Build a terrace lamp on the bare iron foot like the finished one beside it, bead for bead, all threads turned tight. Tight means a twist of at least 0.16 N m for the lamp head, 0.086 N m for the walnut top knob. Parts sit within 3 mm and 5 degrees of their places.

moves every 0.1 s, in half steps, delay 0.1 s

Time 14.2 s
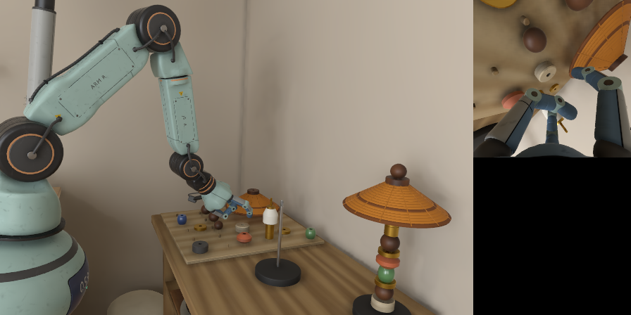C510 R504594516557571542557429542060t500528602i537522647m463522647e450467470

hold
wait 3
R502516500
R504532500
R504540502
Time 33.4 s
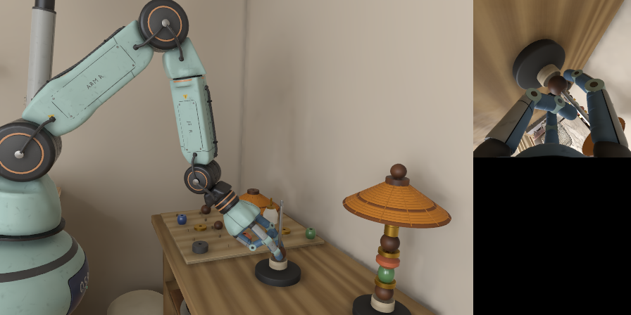C510 R526596457570571489570429490045t500528602i528516651m471515650e459468454

Ri504503499m496503499
Ri504502498m496503498
Ri504502498m496503498
Ri504502498m496503498
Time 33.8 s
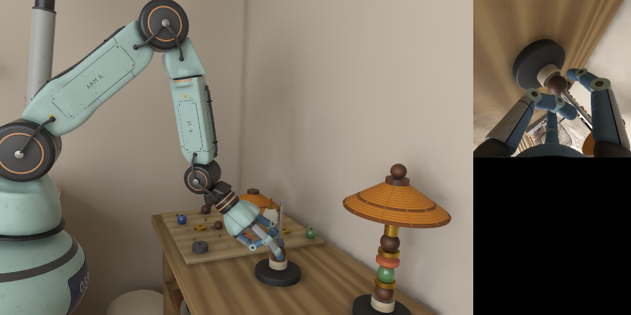C510 R526596457570571489570429490052t500528602i532518649m467519648e459468454

Ri504502498m496503498
Ri504502498m497502499
R498498500i503502499
R482488501
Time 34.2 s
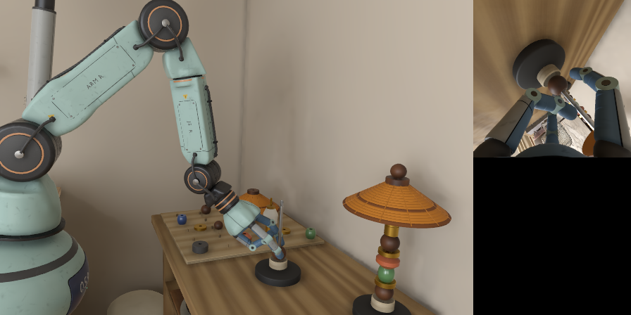C510 R526596457570571489570429490059t500528602i536521647m463521646e458468454

R460476507
R437466517
R426464527500498500500
R433480551500492500500
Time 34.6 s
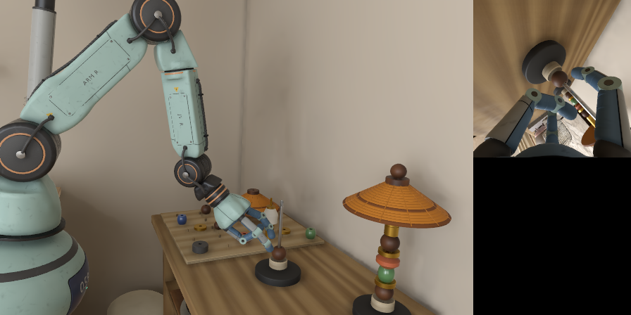C510 R515590459570571490570429490060t500528602i537522647m463522646e450461456

R447498574500486500500
R452508586500482500500
R454512587500482498500
R450514586500482498500
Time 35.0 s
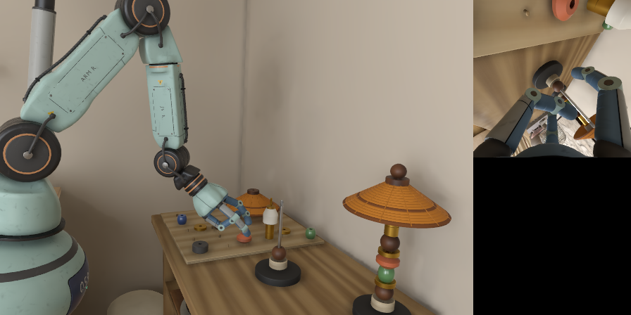C510 R503589476571570497570429497060t500528602i537522647m463522646e445461465

R448512584500482498500
R448512584500482498500
R448514580502482500500
R443514578502482500500
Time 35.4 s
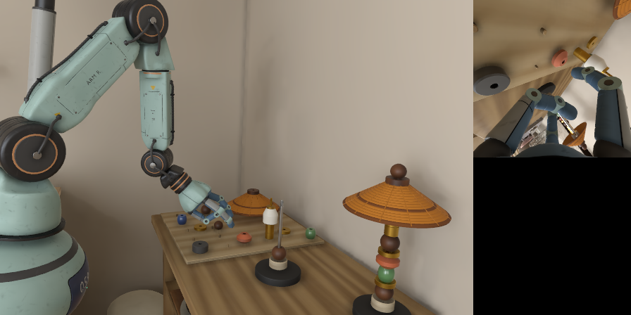C510 R491592495572569506569428507060t500528602i537522647m463522646e440464477

R439514579500482500500
R439512575500482498500
R443512568502482498500
R454510551502486500500
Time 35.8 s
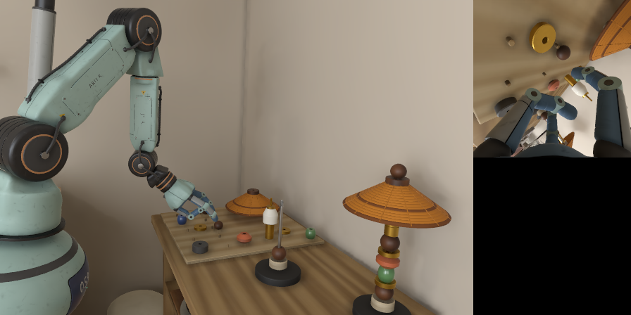C510 R478595512571568516567427515060t500528602i537522647m463522646e433467488

R466506534500490500500
R483504515
hold
hold
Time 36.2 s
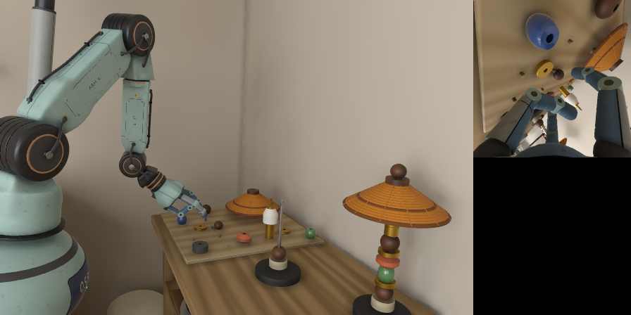C510 R472596518570568520565427519060t500528602i537522647m463522646e430468491

hold
hold
hold
hold
R500514502
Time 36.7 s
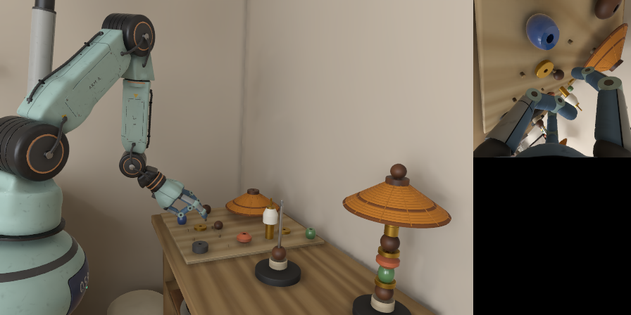C510 R472596518570568520565427519060t500528602i537522647m463522646e430468491

R498530504
R498538504
R498538504
R498530502
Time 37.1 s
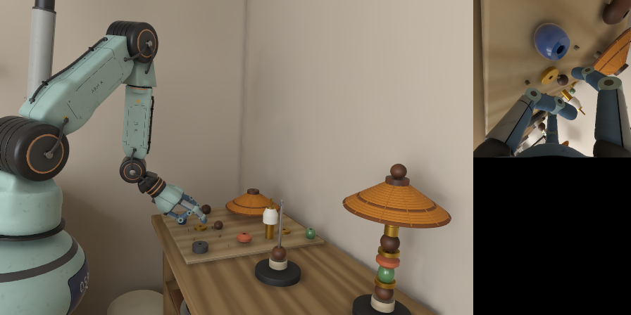C510 R472603519570568520565427519060t500528602i537522647m463522646e432475497

R498522500
R500512500
hold
hold
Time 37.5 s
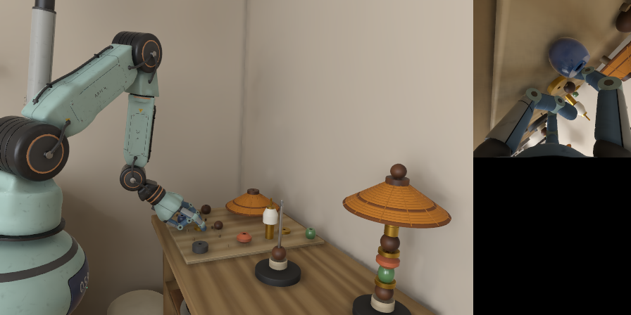C510 R471607519570568520565427519060t500528602i537522647m463522646e433478499

hold
Ri491495500m509495500
Ri495497502m505497502
Ri495497502m505497502
Ri495497502m505497502
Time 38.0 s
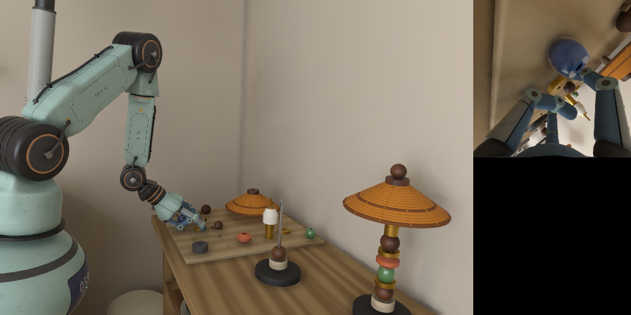C510 R471607519570568520565427519052t500528602i532519648m468519648e433478499

Ri494497502m505497502
Ri494497502m506497502
Ri494497501m506497501
Ri493496500m507496500
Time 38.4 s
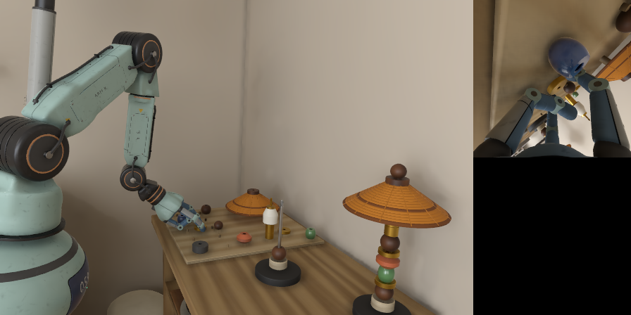C510 R471607519570568520565427519045t500528602i527516650m473516650e433478499

Ri492495500m507495500
Rm507496500
Ri492495499m507496500
Ri491494498m509496499
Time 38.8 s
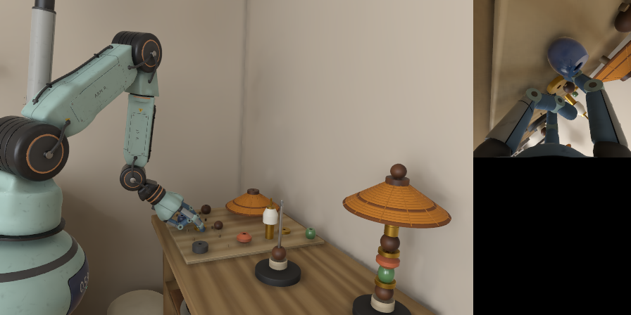C510 R471606519571568520565427519041t500528602i526514652m475514652e433477499

hold
R502510500i490495498
R502516500
R502512500
R504502500
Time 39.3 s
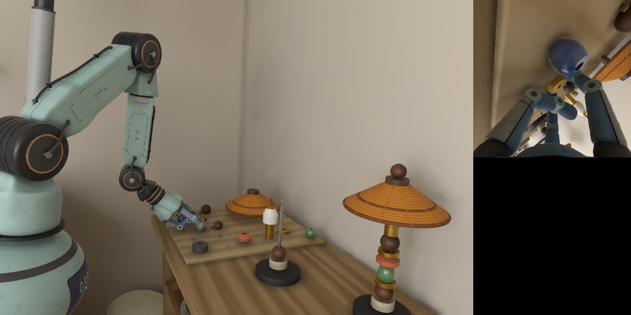C510 R471607519571567521565426519042t500528602i525516652m475516652e433478499

R504480500
R508456495i490495498m509496498
R521436482502504500500i491500498m509500498
R538428465502508500500i491502498
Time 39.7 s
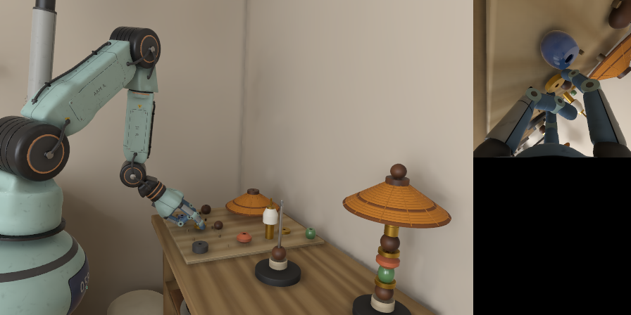C510 R473600518571568520565427519039t500528602i525511652m475511652e432470492

R553432450502510502500i491501498
R562442439500514502500i492499498
R563446431498514502500
R559448430498514502500
